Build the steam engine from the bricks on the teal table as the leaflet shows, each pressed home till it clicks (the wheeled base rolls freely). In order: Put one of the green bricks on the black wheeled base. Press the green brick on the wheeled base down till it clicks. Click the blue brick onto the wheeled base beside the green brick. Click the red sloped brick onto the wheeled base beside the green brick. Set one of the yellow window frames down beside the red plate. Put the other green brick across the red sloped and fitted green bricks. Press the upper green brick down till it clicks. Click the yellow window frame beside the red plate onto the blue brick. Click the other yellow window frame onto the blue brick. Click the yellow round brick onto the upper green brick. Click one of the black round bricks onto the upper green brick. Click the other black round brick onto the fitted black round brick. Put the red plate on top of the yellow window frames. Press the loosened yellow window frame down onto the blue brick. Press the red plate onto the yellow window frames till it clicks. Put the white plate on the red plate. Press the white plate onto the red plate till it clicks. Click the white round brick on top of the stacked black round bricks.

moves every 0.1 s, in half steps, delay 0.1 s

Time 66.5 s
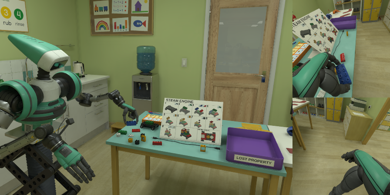C513 R438625456527591532577500436096t515488623i521606624m504606625r487607622l472604602e327615451 L476625601508591458402500482037t515488624i514416625m506455563r490457556l478458551e383604669

B512480516
B509485512
B506489508
B504494504
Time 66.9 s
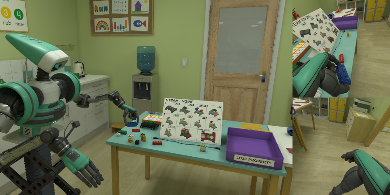C513 R446625450525591534580500440096t515488623i521606624m504606625r487607622l472604602e335615440 L477625598510591459403500477037t514488624i514416625m506455563r490457556l478458551e380604661

B503498502
B505498505
B510495512
B515491519
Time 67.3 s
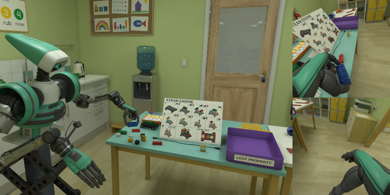C513 R449625450525591534581499441096t515488623i521606624m504606625r487607622l472604602e340615437 L477625598511590459403500476037t514488624i514416625m506455563r490457556l478458551e380604658

B521488524
B526486529
B531484535
B535482540
